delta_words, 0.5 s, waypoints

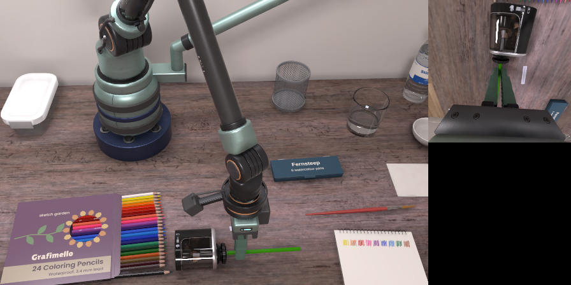R 52 693 397, 1 100 -1, -7 1 100, 6. Camera 726, 1 72 69, 100 -1 0

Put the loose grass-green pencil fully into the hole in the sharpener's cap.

R right 0 open 29
